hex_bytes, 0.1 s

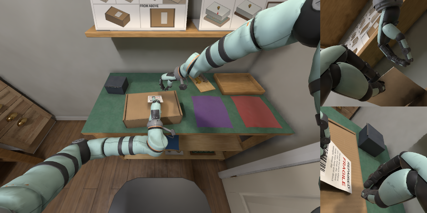R 24 385 420, -11 99 7, -85 -13 51, 2, tips 13 33 104, 18 47 105, 4 49 105. L -20 395 341, -8 42 90, 4 91 -42, 0, tips 12 -33 104, 17 -41 105, 3 -43 105. Base. Head 0 43. Camera 537, 0 79 62, 100 0 0

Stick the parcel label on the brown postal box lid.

82A855828800800800FFF80F8387EF8007D77ED8007ED7FB80182E7FF800800800FFF800800800800800800800800800800800800800800
